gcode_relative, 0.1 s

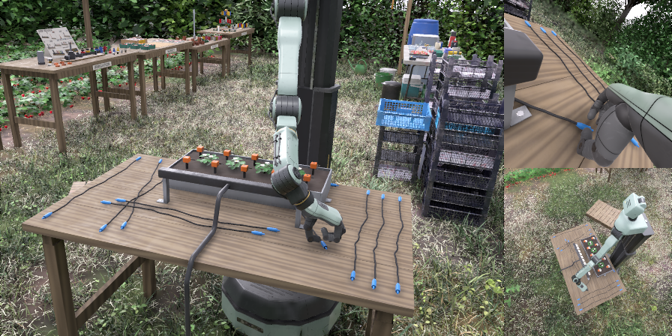R 476 373 776, -4 4 -100, -55 83 5, 10, tips 22 36 129, 24 77 131, 8 52 89, -13 49 79. Base. Camera 1612 797 1507, -79 -48 -38, -53 84 3

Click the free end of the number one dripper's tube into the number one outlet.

G91 G1 X-0.4 Y-0.6 Z-4.8 A0.0 B0.0 C0.0 S9.8
